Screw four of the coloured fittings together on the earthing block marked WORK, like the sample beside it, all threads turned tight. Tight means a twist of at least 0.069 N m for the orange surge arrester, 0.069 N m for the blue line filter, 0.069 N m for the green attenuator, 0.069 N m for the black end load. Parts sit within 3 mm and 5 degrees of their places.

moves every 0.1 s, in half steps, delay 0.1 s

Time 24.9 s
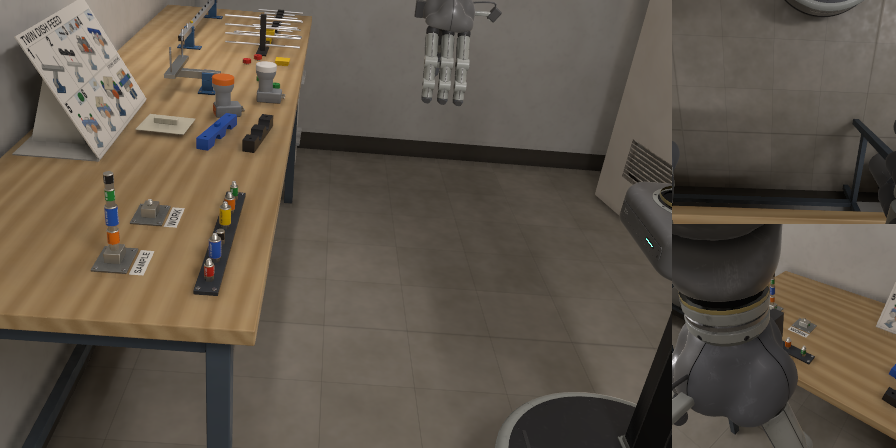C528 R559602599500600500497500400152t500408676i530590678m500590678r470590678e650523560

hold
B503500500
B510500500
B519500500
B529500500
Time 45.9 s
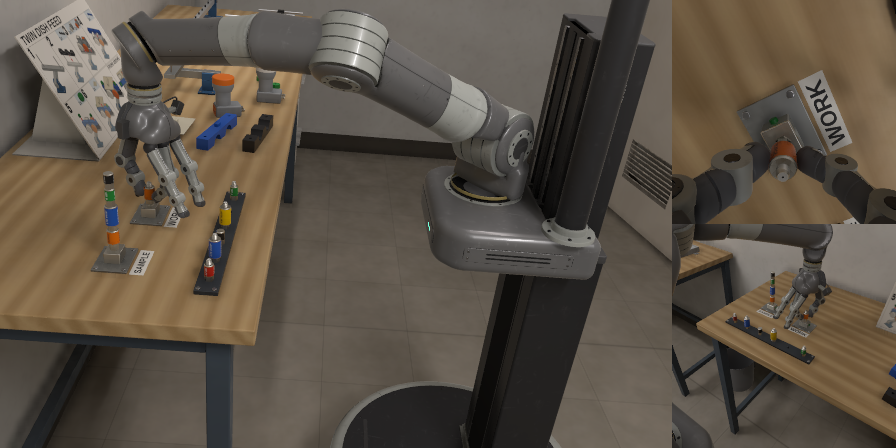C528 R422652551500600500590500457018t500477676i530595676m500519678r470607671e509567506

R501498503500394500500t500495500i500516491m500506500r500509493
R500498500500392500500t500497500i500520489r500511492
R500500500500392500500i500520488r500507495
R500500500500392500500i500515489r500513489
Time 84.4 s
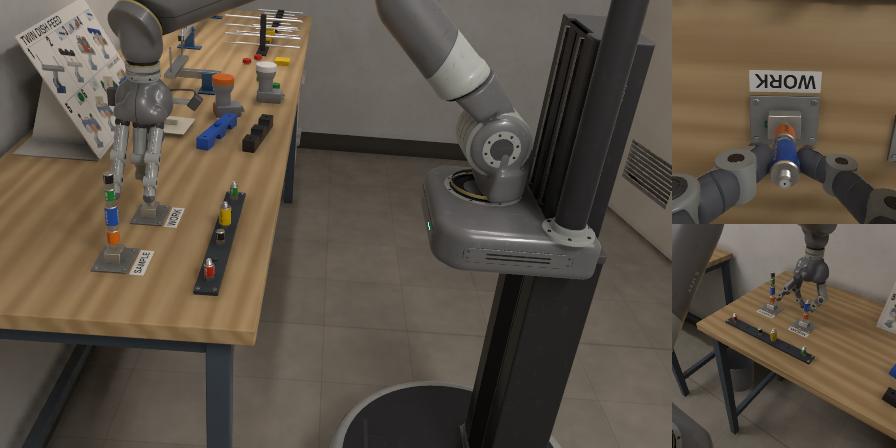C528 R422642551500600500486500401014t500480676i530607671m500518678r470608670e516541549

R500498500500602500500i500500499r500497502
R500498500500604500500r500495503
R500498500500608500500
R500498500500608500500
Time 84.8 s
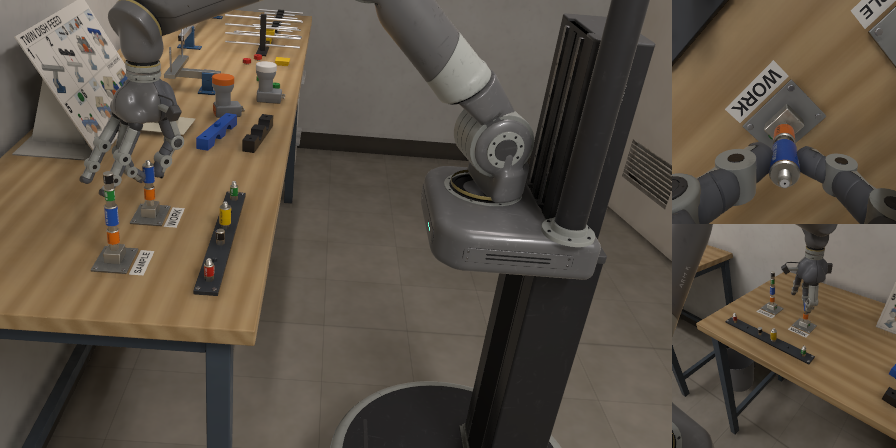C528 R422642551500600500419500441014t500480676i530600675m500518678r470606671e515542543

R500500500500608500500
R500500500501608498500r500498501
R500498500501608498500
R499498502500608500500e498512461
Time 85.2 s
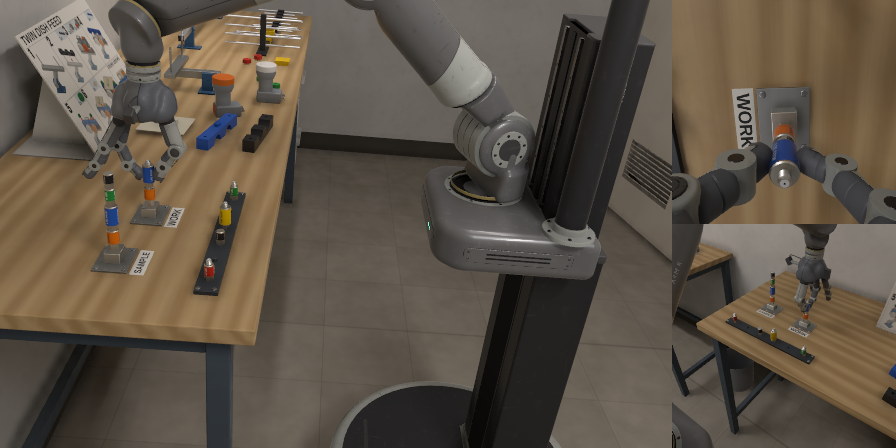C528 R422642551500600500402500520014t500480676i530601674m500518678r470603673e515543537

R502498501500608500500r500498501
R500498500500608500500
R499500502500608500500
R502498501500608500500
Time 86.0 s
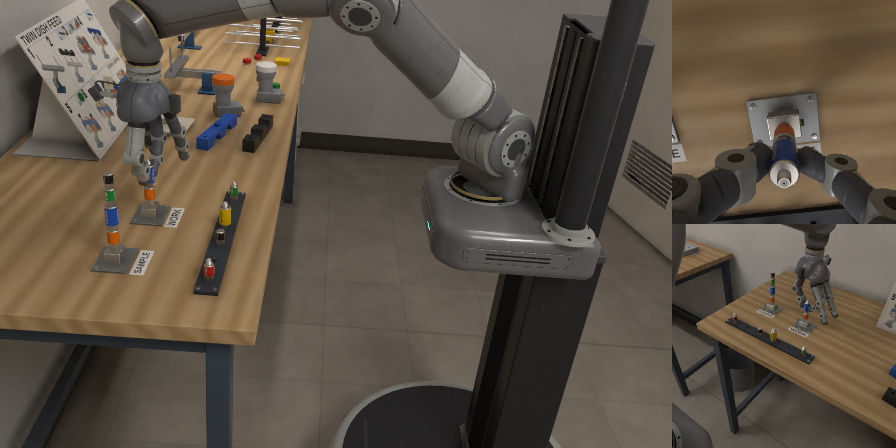C528 R422642551500600500530500595014t500480676i530601674m500518678r470600674e514550521

R502498501500608500500
R502500501500608500500r500498500
R502500501500608500500
R500498500500608500500r500498501
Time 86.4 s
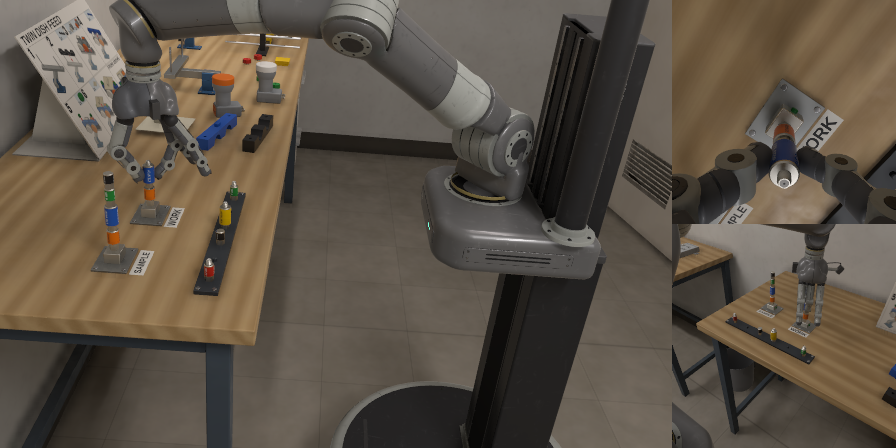C528 R422642551500600500591500542014t500480676i530601674m500518678r470600675e512557513

R502498501500606500500r500496502
R502498501500600500500
R500498500500586500500
R500498500500562500500
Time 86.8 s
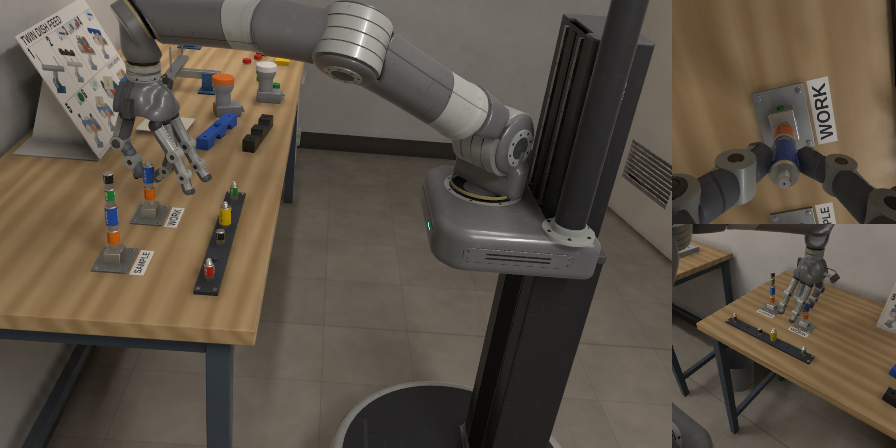C528 R422642551500600500593500463014t500480676i530601674m500518678r470596676e510565506

R501498498500530500500
hold
R500500500
hold
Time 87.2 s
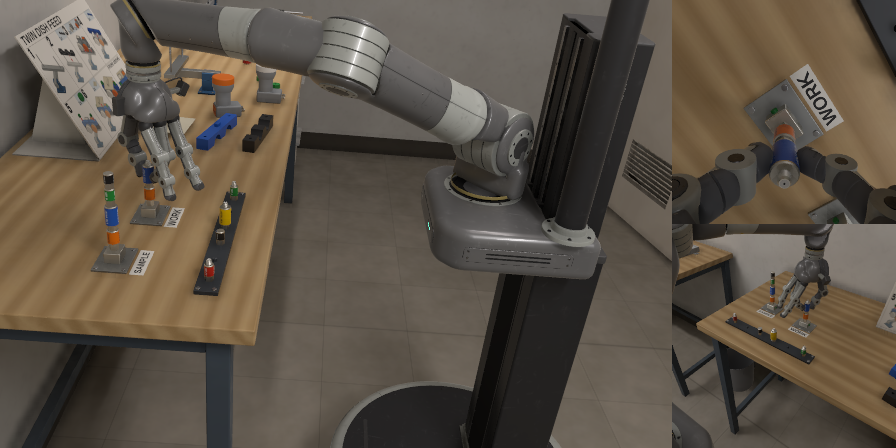C528 R422642551500600500579500439014t500480676i530601674m500518678r470595676e509569504

R500498500t500510496i500504498m500485494
Rt500501500i500501500m500498500
R500496500t500499500m500501500
Rt500497500m500502500
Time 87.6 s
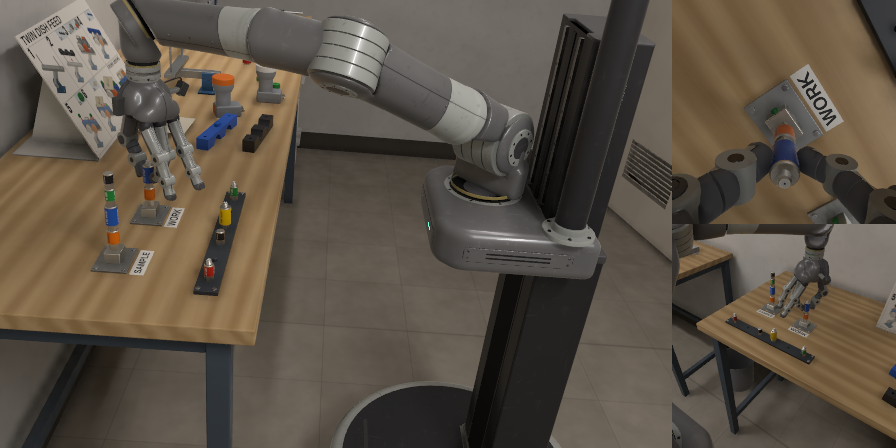C528 R422642551500600500579500439016t500480676i530603674m500519678r470595676e509569504

R500492500500492500500t500497499m500503499
R500482500500474500500t500493499i500507496m500507499r500507497
R502474501500448500500t500492500i500513492m500507500r500517491e509472515
R502470501500418500500t500494500i500517488r500519489
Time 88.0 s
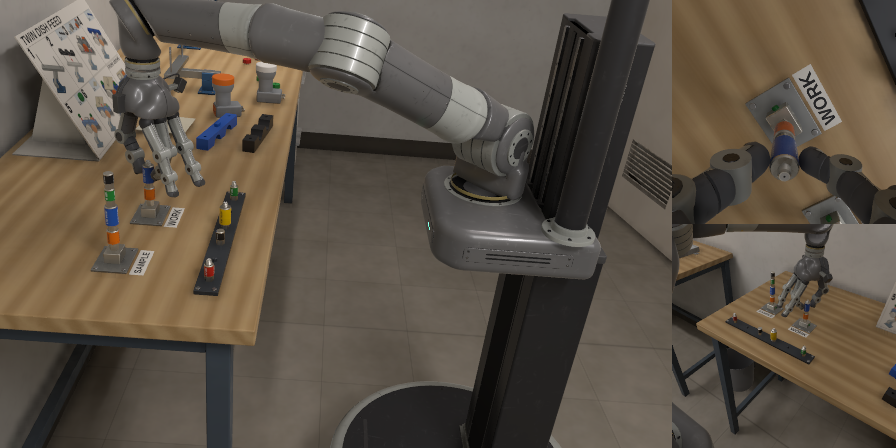C528 R422639551500600500584500446023t500476676i530601675m500523678r470596676e509567505

R500472500500398500500i500511492r500516490
R500480500500388500500i500513490r500512491
R502490501500386500500i500510492r500510491
R505496503500388500500r500508493
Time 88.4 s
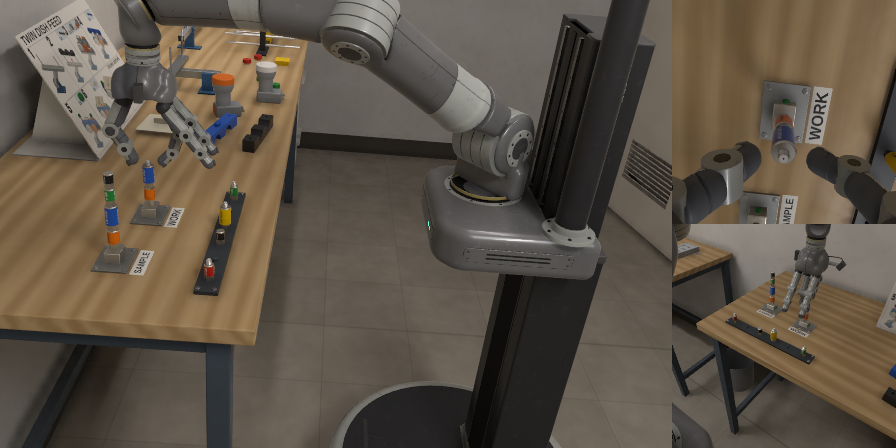C528 R422634551500600500599500517034t500470676i530617664m500528678r470617664e512557512

R515498509500388500500
R530498516500390500500i500502498
R543498522500392500500i500501499
R556498527500392500500
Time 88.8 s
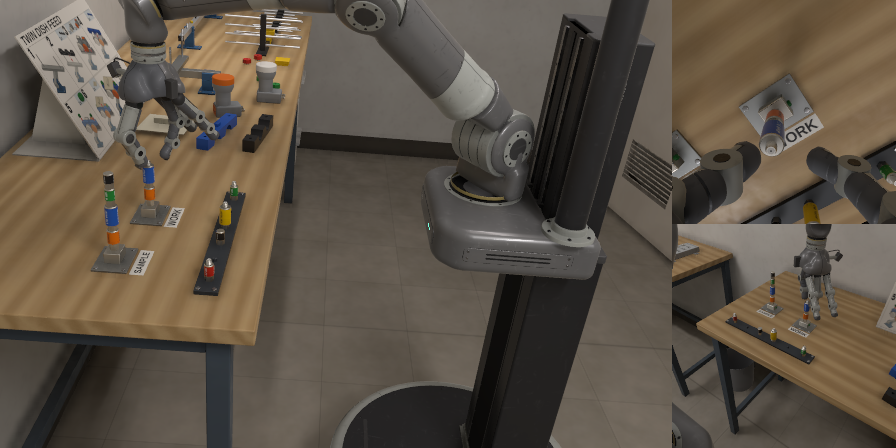C528 R425633553500600500551500586034t500470676i530624658m500528678r470625657e517547521

R566500534500394500500i500502498e552444541
R571506537500394500500e554448545
R571514537500392500500e552454549
R571524537501394498500
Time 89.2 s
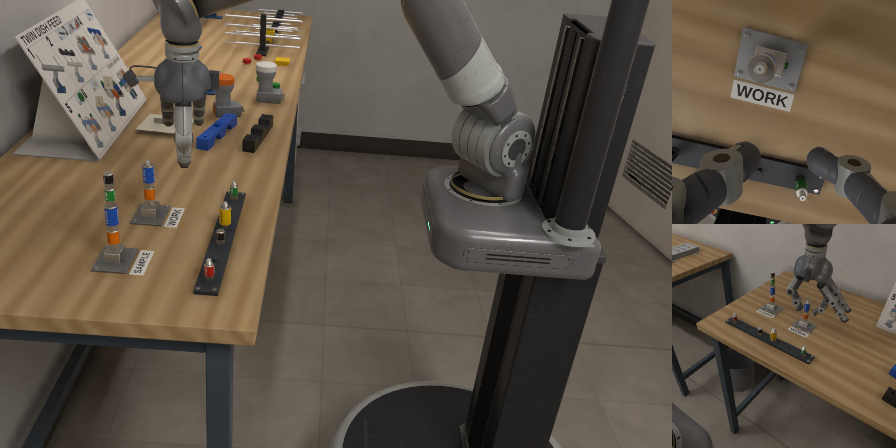C528 R439634560499600500471500596034t500470676i530623659m500528678r470625657e529534531

R568532535501398498500
R559538529501398498500
R550540526501398498500
R537534520501416498500
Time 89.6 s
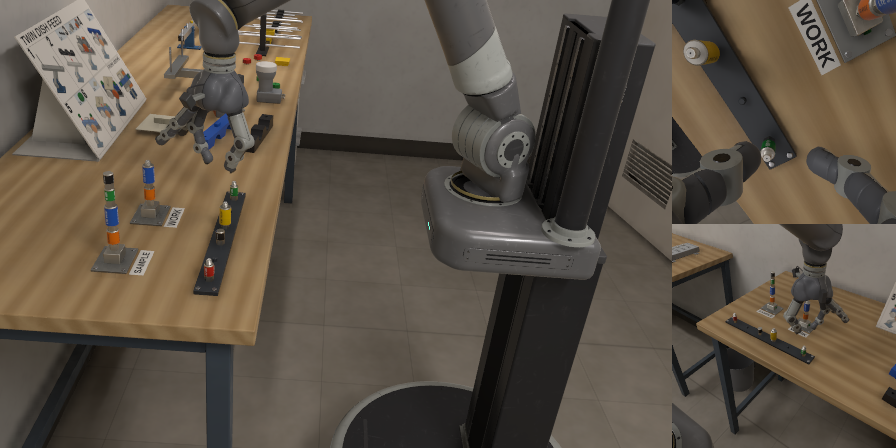C528 R454641568499600500411499545034t500470676i530623659m500528678r470625657e538527541

R523524512500444500500
R510514506500470500500
hold
R500500500
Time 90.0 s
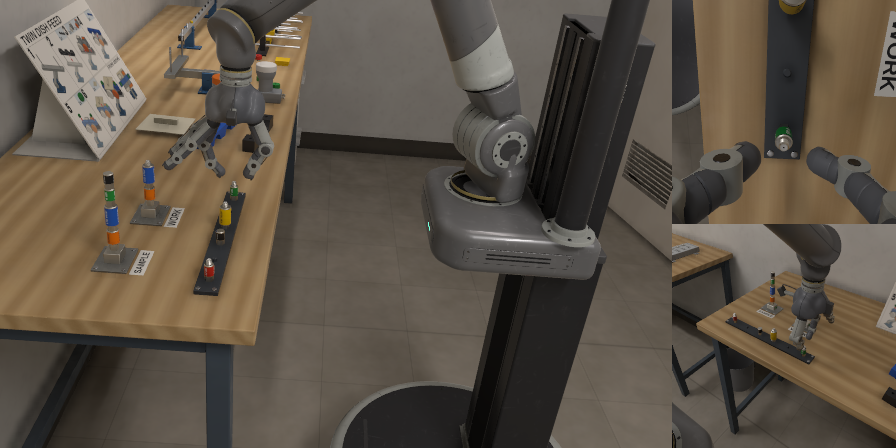C528 R460647571499600500400499500034t500470676i530623659m500528678r470625657e540525545

hold
R500500500
R500512500
R500526500
R500534500
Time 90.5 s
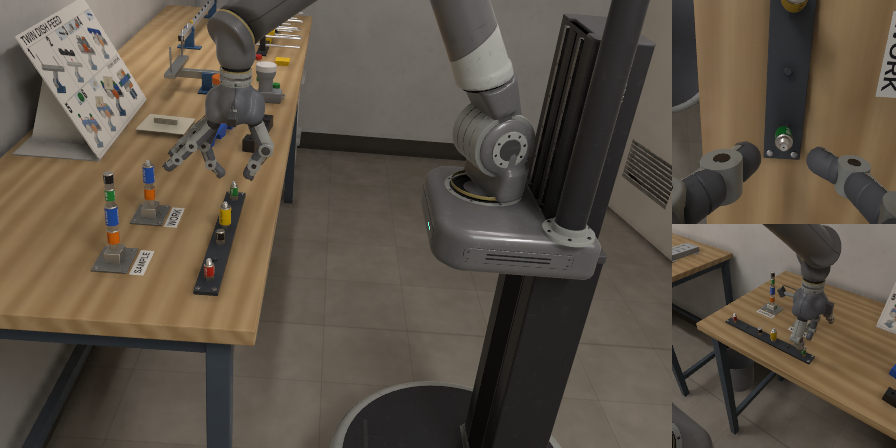C528 R460648571500600500400500500034t500470676i530623659m500528678r470625657e539526545

R500534500t500502500i500502498m500498500
R500528500t500505500m500495500
R500520500
R502512501t500505500m500495500
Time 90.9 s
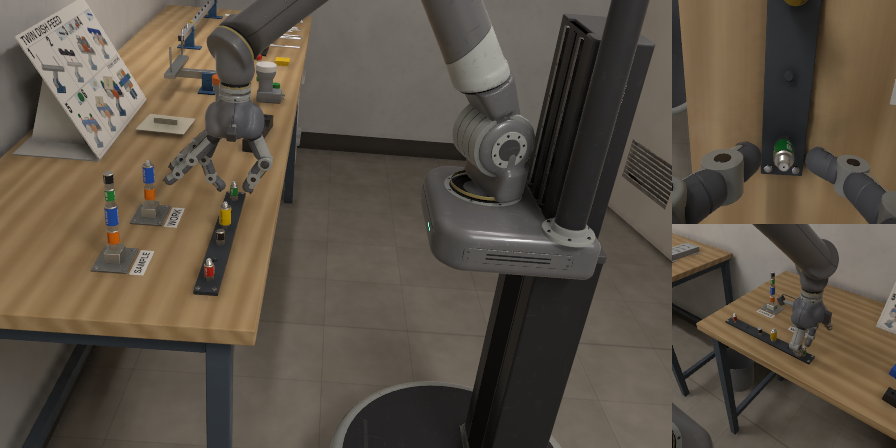C528 R460655571500600500400500500031t500472676i530622659m500526678r470625657e536528544

R500506500t500505500m500495500
R500502500t500505500m500495500
Rt500505500m500495500
R500500500t500505500m500495500
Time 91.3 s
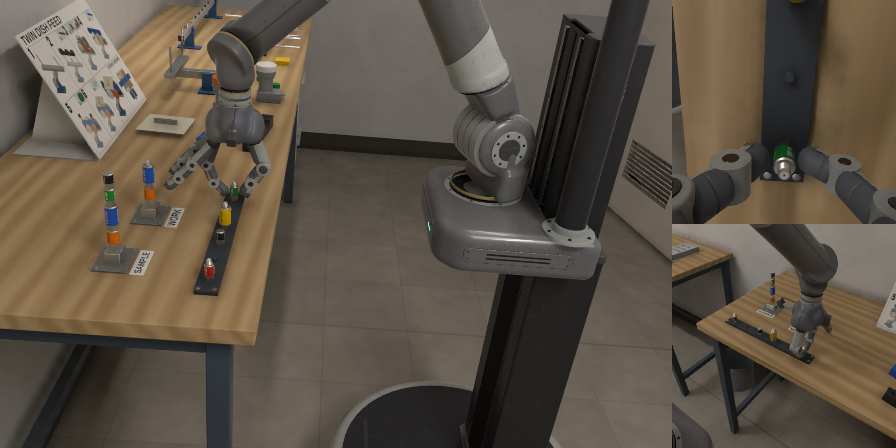C528 R460657571500600500400500500019t500477676i530622659m500520678r470625657e535528544

Rt500505500m500495500
Rt500499500m500499500
Rt500503498i500502498m500494497r500498502
R500500500500498500500t500507497i500498502m500487495r500493506
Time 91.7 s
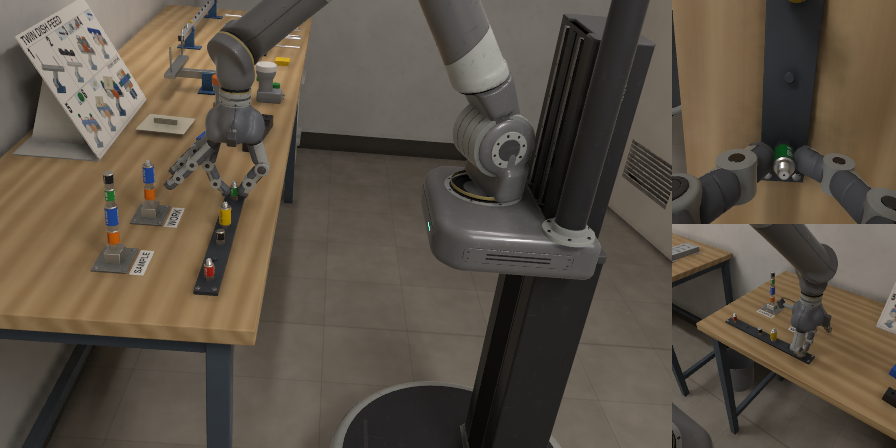C528 R460657571500600500400500500014t500480676i530622659m500517679r470625657e535528544

R500492500500486500500t500512496i500494505m500483493
R500480500500470500500t500511496i500492507r500492506
R500464500500442500500t500511496i500492506r500492506
R500450500500416500500i500493505r500492506
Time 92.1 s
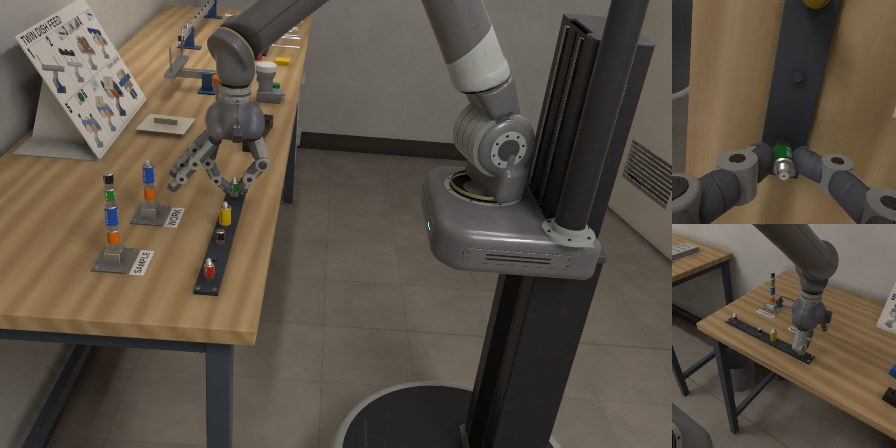C528 R460654571500600500402500482010t500482675i530615666m500515677r470617664e536527545

R490436496501404498500i500494504r500492505
R478428489501400498500i500494504r500492505e518492509
R459426479501400498500i500495503r500492505e503498502
R443428470500402500500i500496502r500492505
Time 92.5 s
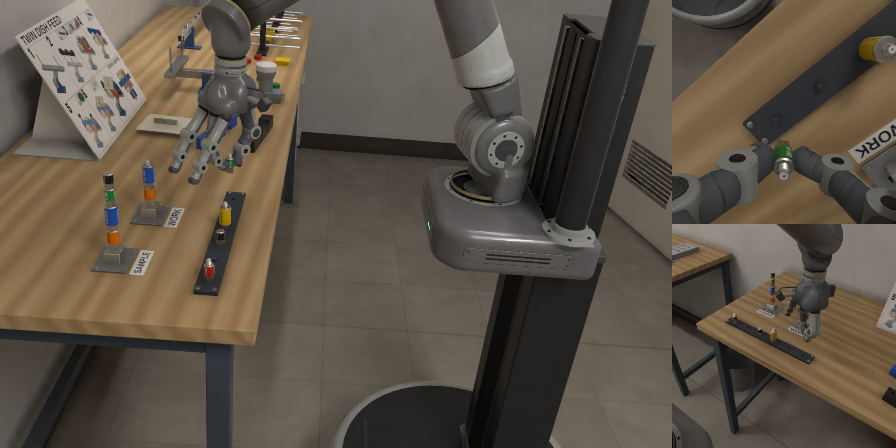C528 R456639569500600500439500421010t500482675i530607670m500515677r470607670e542524549

R432436465498402499500r500492504
R421444461501400498500i500496502
R414460457500400500500i500495502
R415478455500400500500i500495502r500496502
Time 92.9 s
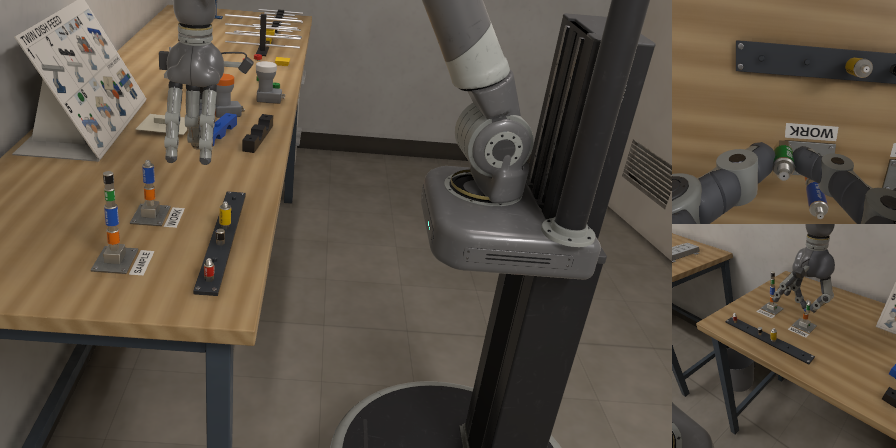C528 R441625561500600500511500401010t500482675i530603673m500515677r470598675e536527550

R424492463500400500500i500495502
R434498466500402500500i500495502r500497501
R455500477499426502500
R477502488499456502500
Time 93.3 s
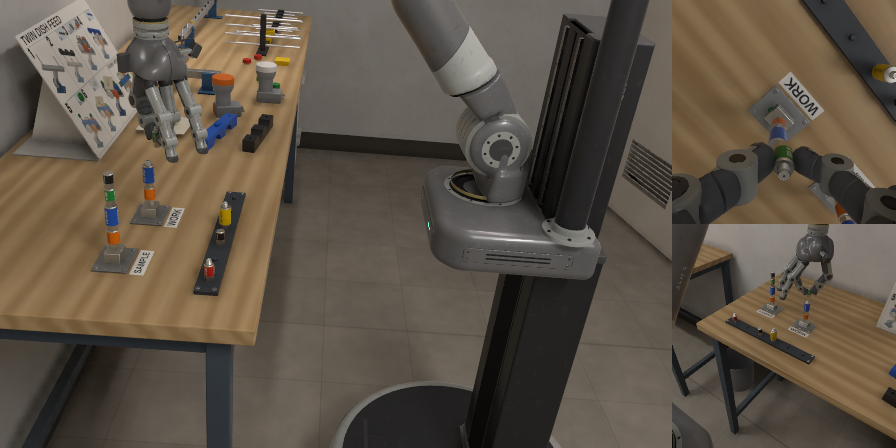C528 R425623553501600500575500434010t500482675i530596675m500515677r470594676e523535551

R488500493499474502500e491508523
R491500495499480502500e493506538
R494498501e497502528
Re499500509
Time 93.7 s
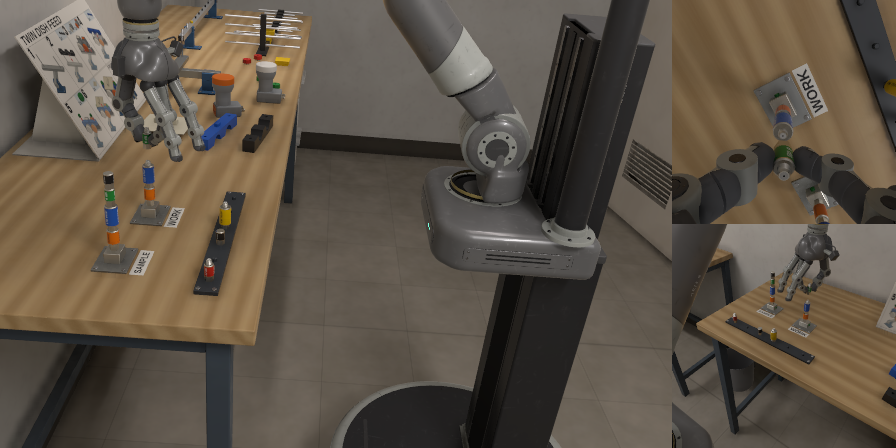C528 R422624551500600500587500451010t500482675i530595676m500515677r470594676e519538556

hold
hold
R500510500
R501520498
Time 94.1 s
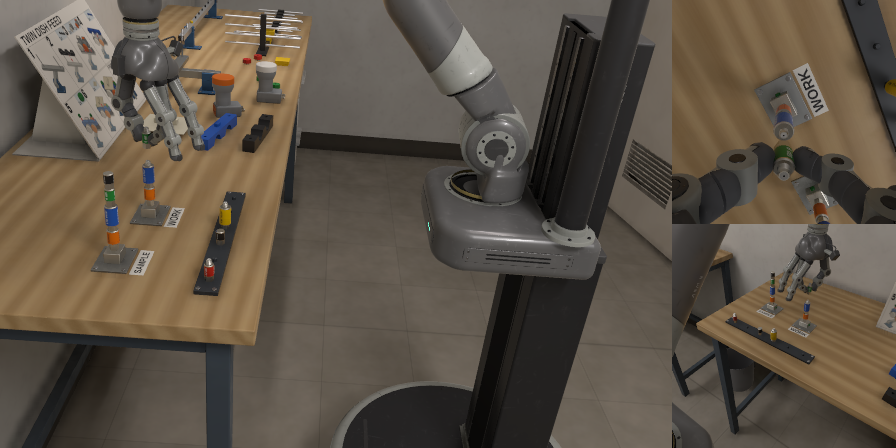C528 R422624551500600500587500450010t500482675i530595676m500515677r470594676e519538557

R501526498
R500526500
R500522500
R500516500
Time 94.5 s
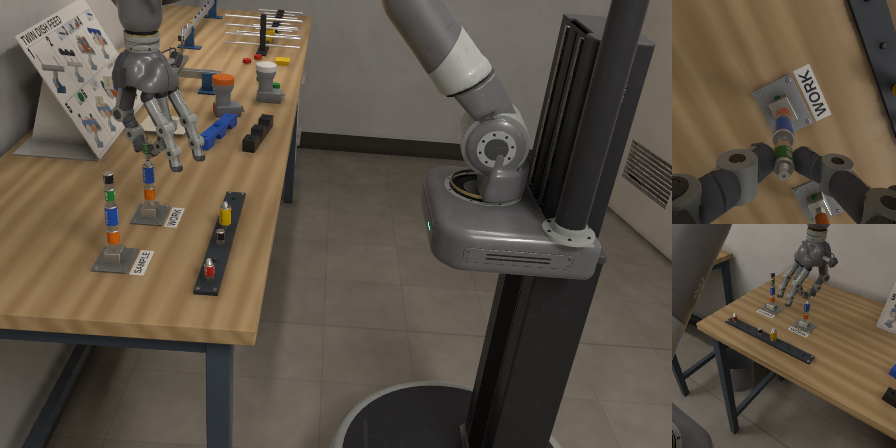C528 R422629551500600500587500450010t500482675i530595676m500515677r470594676e518539557

R500510500
R500508500
hold
R501502498
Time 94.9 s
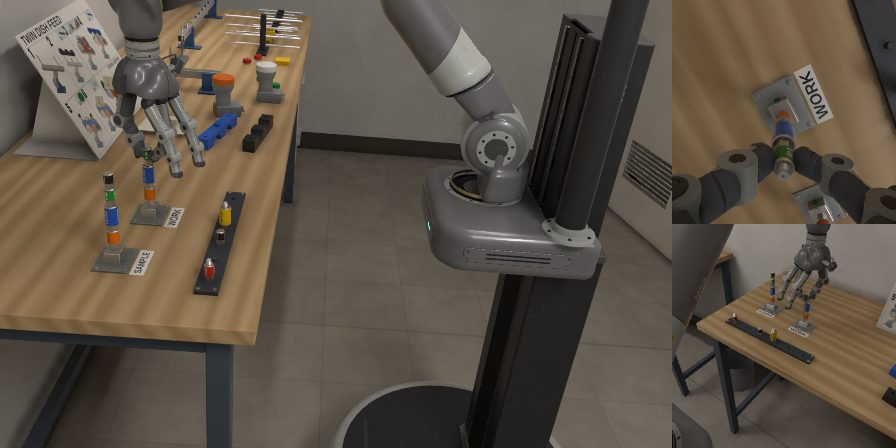C528 R422631551500600500587500450010t500482675i530595676m500515677r470594676e518539557

hold
hold
R501502498500532500500
R501502498500568500500
R501502498500588500500
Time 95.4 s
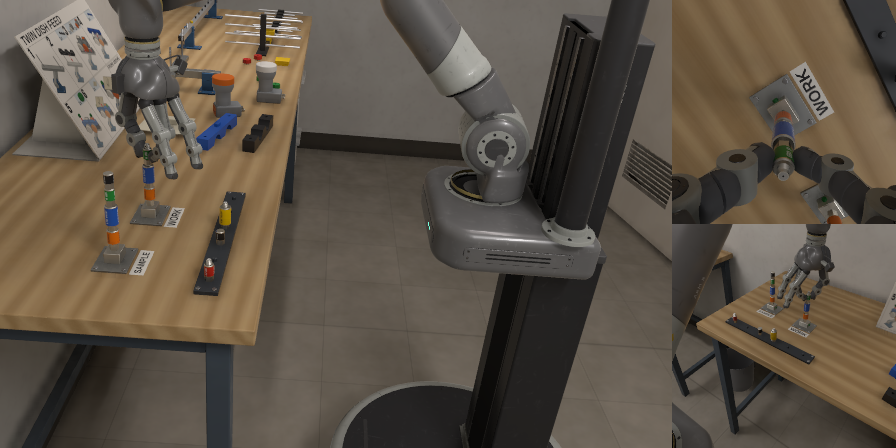C528 R422631551500600500577500436010t500482675i530595676m500515677r470594676e518539557

R501502498500598500500
R500502500500604500500
R498502499500604500500
R499502497500604500500
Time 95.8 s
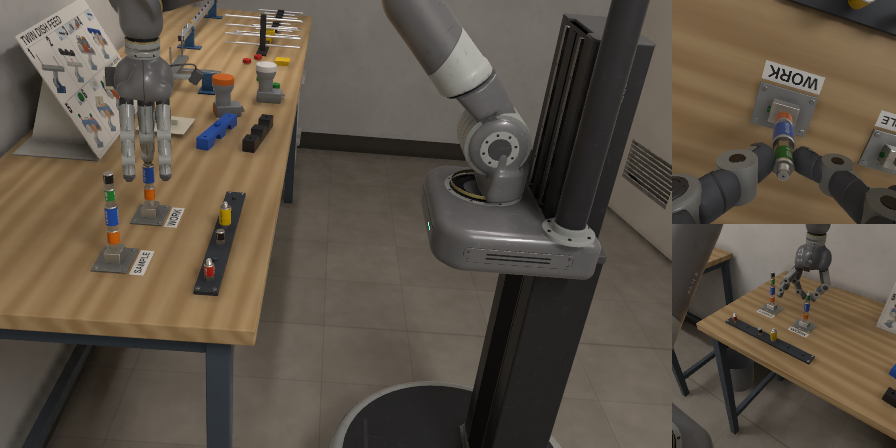C528 R422631551500600500522500402010t500482675i530595676m500515677r470594676e518539553

R501502498500604500500
R500502500500602500500
R500502500500602500500
R500502500500604500500
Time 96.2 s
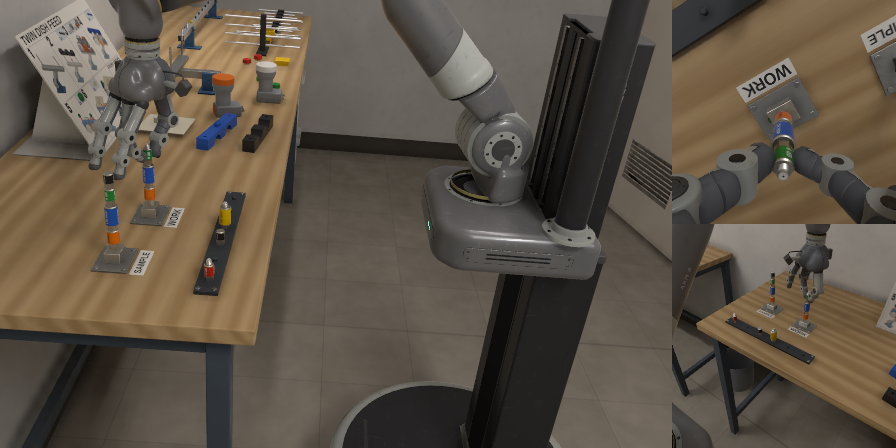C528 R422632551500600500438500422010t500482675i530595676m500515677r470594676e518539548

R500502500498604499500
R500502500498602499500
R500504500500602500500e498506468
R501504498500604500500
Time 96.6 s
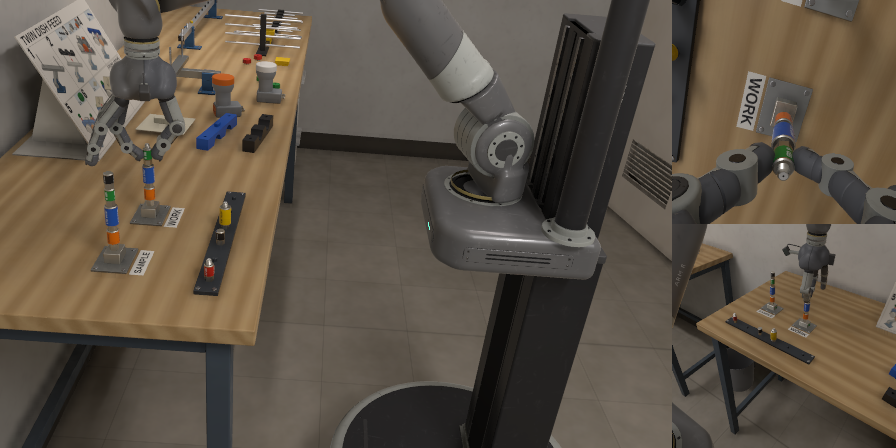C528 R422632551500600500401500490010t500482675i530595676m500515677r470594676e518540544

R501502498500604500500
R500504500500604500500
R500504500500606500500
R500504500498608499500
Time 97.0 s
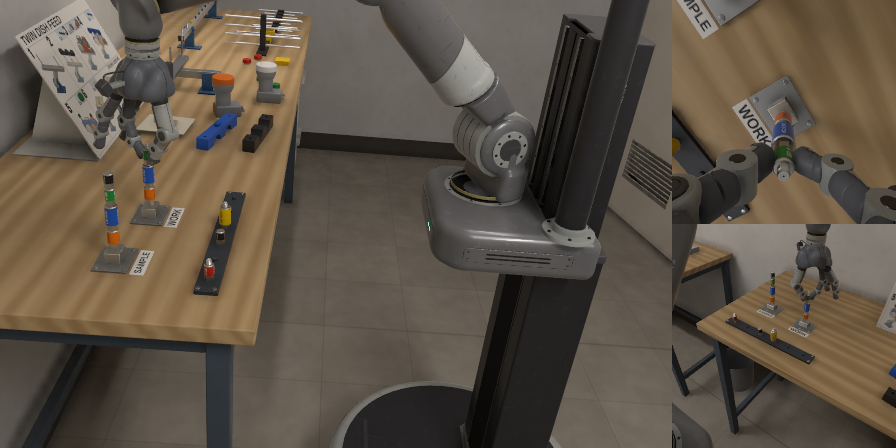C528 R422632551499600500424499565010t500482675i530595676m500515677r470594676e518541537

R500504500498608499500
R501504498500608500500
R501504498500608500500
R501504498498608499500e493520461
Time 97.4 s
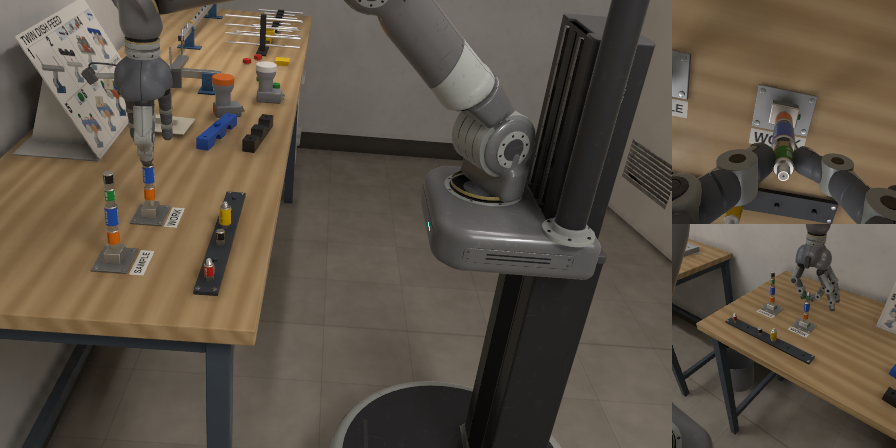C528 R422632551499600500496500600010t500482675i530595676m500515677r470594676e517543531

R500504500498610499500
R501504498501610498500
R503504499501608498500
R501504498500608500500
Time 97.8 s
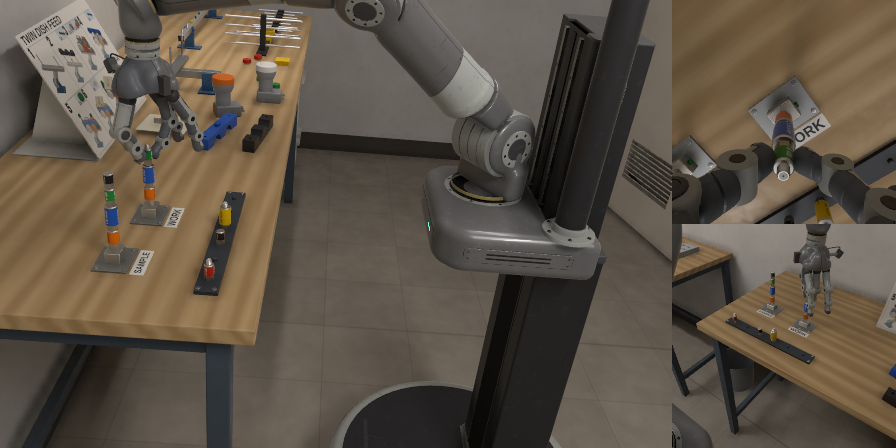C528 R422632551500600500572500570010t500482675i530595676m500515677r470594676e516547523

R501504498500610500500
R501504498500608500500
R501504498500608500500
R501504498498604499500
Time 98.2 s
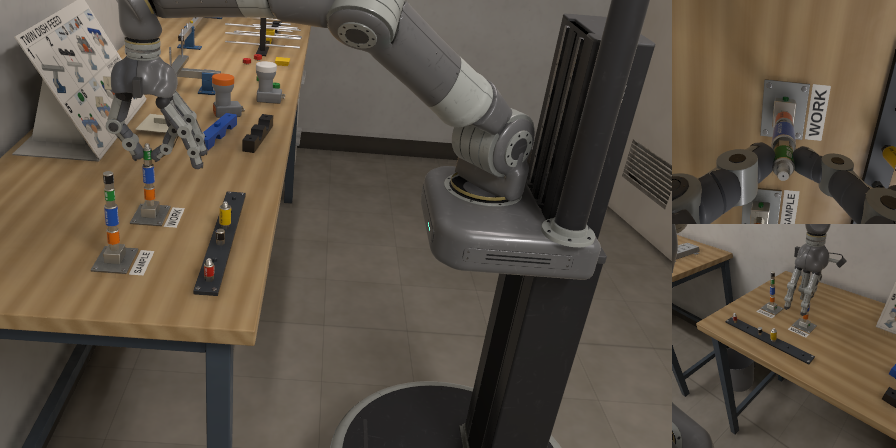C528 R422632551499600500600501493010t500482675i530595676m500515677r470594676e514553515

R501504498498592499500
R501504498501568498500t500506498m500490497
R501504498501528498500t500501500m500498500
R501504498500488500500t500499500m500501500
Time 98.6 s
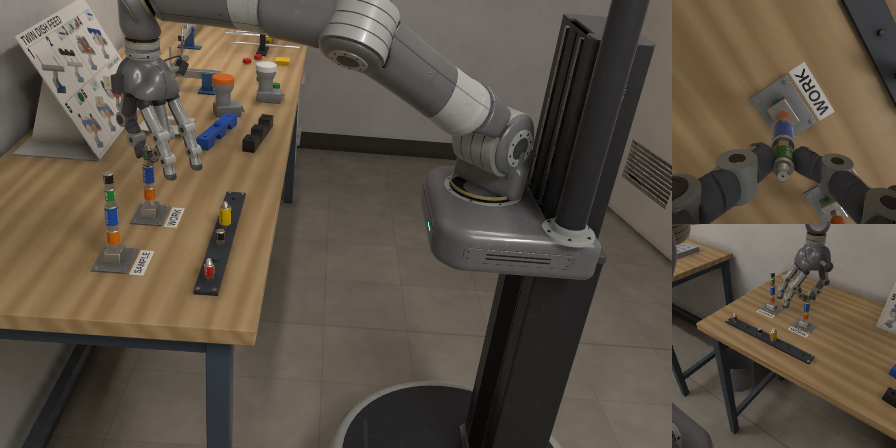C528 R422632551500600501579500438011t500481675i530595676m500515678r470594676e512560509

R500504500500452500500t500498500m500503500
R500504500500424500500t500497500m500504500
R500500500500404500500t500496500m500504500
R502498501500394500500
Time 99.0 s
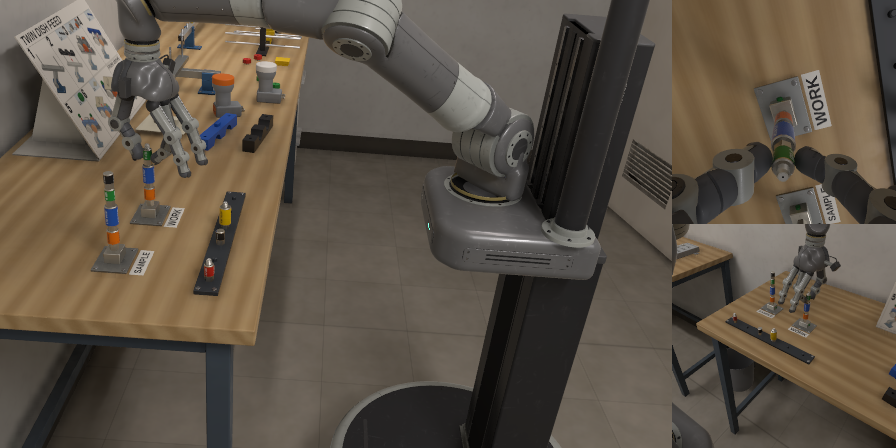C528 R422632551500600500597500476017t500478676i530595676m500519678r470594676e513557511

R500498500500392500500i500514493m500503500r500514493
R500500500500392500500i500520489r500517491
R500500500500392500500t500499500i500520488m500502500r500517490
R499498502500392500500i500516489r500516489e505480531
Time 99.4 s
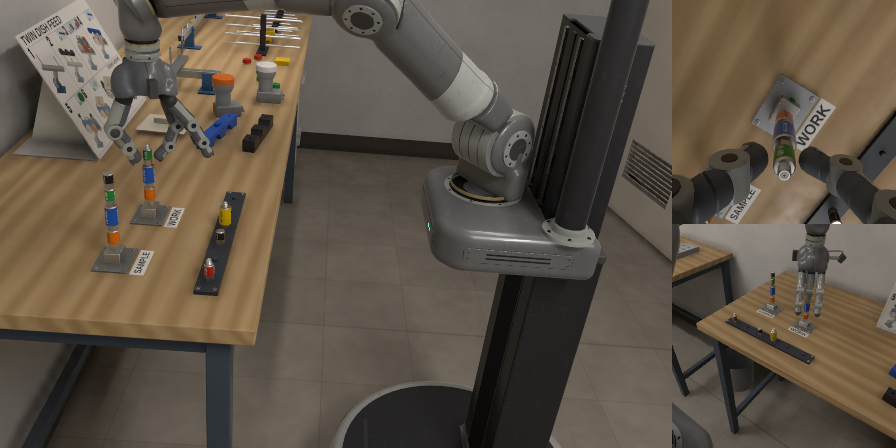C528 R422632551500600500583500556023t500476676i530610669m500522678r470607670e515549520

R499498502500392500500i500511491r500513490
R500500500500392500500i500508494r500511492
R502500501500392500500r500506495
R500498500500392500500i500504496
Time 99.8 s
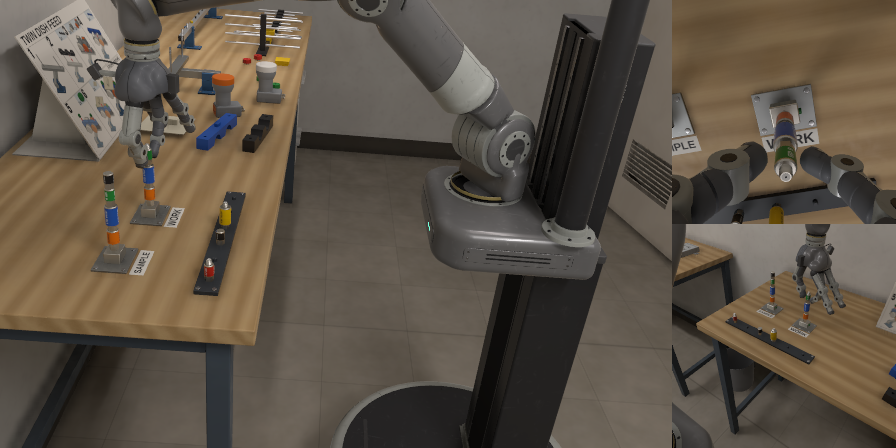C528 R422632551500600500514500599024t500475676i530622660m500523678r470623658e516545527

R500500500500392500500i500502498r500501499
R500500500500392500500
R502500501498394499500
R500498500498394499500
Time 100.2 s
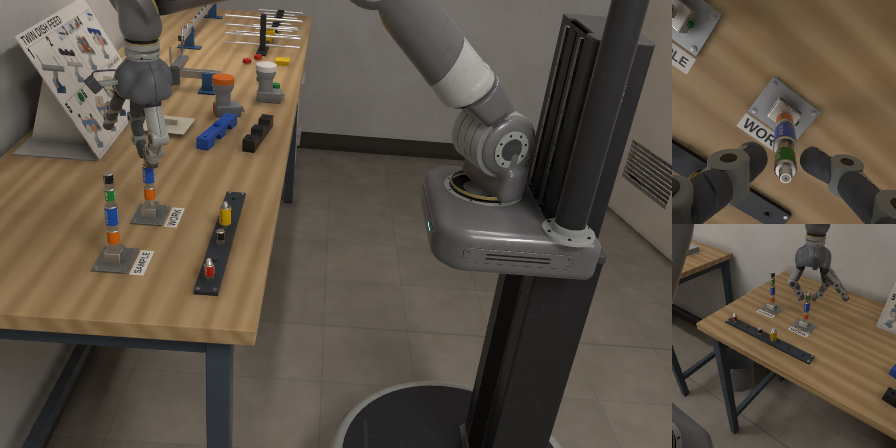C528 R422632551500600500436500577024t500475676i530625657m500523678r470624657e517542534

R500500500500394500500
R500498500500396500500
R500498500500398500500
R499500502500398500500
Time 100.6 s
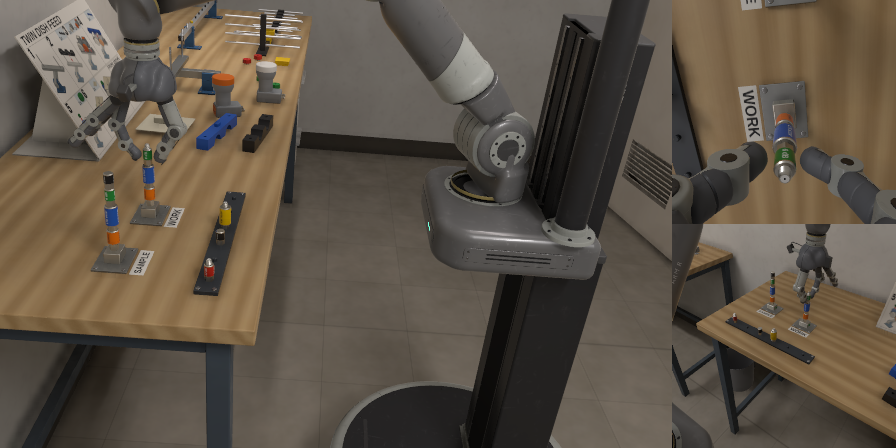C528 R422632551500600500400500506024t500475676i530625657m500523678r470624657e518540541

R499500502500398500500e501498517
R500500500500398500500
R501500498500396500500
R501500503500398500500
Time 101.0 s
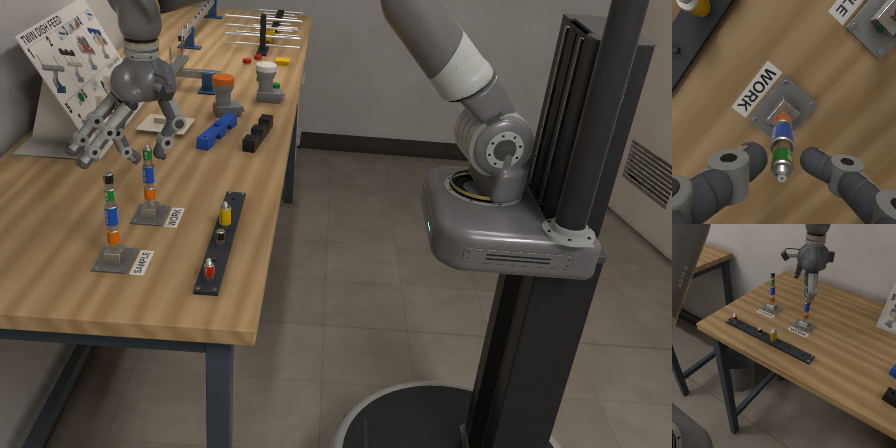C528 R422632551500600500419500441024t500475676i530625657m500523678r470624657e518539546

R501498503500398500500
R500498500500398500500
R501500498500398500500
R500500500500396500500
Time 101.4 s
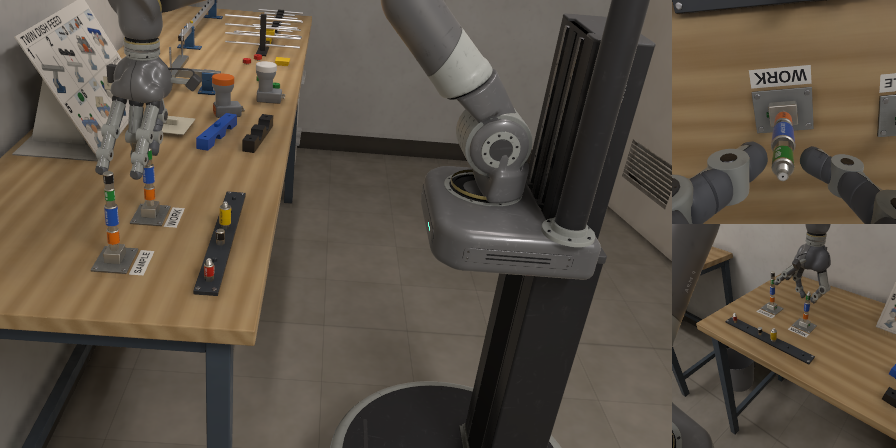C528 R422632551500600500495500400024t500475676i530625657m500523678r470624657e518539551

R500500500500396500500
R500500500500398500500t500501500
R500500500500408500500t500505500m500495500
R500500500500422500500
